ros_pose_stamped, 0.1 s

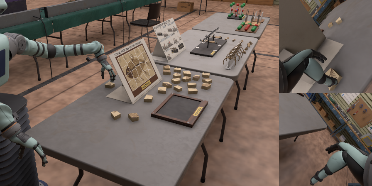R 451 -299 106, 0 0 -100, 100 -9 0, 81, tips 13 -10 103, 18 89 104, 3 90 105. L 470 555 64, 0 -1 -100, -90 44 0, 62, tips 13 -2 104, 17 -77 105, 3 -77 105. Base. Camera 967 -1031 771, -16 88 -44, 98 19 2
right_pose: {position: {x: 0.4512, y: -0.2992, z: 0.1061}, orientation: {x: 0.737, y: 0.676, z: 0.001, w: 0.001}}
right_gripper: {position: 0.0806}
right_thumb: {thumb_x: 0.0127, thumb_y: -0.0104, thumb_z: 0.1033}
right_index: {index_x: 0.0178, index_y: 0.0890, index_z: 0.1043}
right_middle: {middle_x: 0.0034, middle_y: 0.0896, middle_z: 0.1053}
left_pose: {position: {x: 0.4705, y: 0.5545, z: 0.0645}, orientation: {x: 0.531, y: -0.847, z: 0.005, w: 0.003}}
left_gripper: {position: 0.0620}
left_thumb: {thumb_x: 0.0126, thumb_y: -0.0022, thumb_z: 0.1043}
left_index: {index_x: 0.0174, index_y: -0.0767, index_z: 0.1055}
left_middle: {middle_x: 0.0035, middle_y: -0.0768, middle_z: 0.1050}
base: {forward: 0.0000, left: 0.0000, turn_left: 0.000}

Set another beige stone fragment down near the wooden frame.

right_pose: {position: {x: 0.4512, y: -0.2993, z: 0.1060}, orientation: {x: 0.737, y: 0.676, z: 0.001, w: 0.001}}
right_thumb: {thumb_x: 0.0126, thumb_y: -0.0103, thumb_z: 0.1033}
left_pose: {position: {x: 0.4774, y: 0.5756, z: 0.0543}, orientation: {x: 0.542, y: -0.840, z: 0.000, w: 0.000}}
left_thumb: {thumb_x: 0.0127, thumb_y: -0.0025, thumb_z: 0.1043}
left_index: {index_x: 0.0174, index_y: -0.0769, index_z: 0.1055}
left_middle: {middle_x: 0.0030, middle_y: -0.0766, middle_z: 0.1050}
base: {forward: 0.0001, left: -0.0001, turn_left: 0.000}
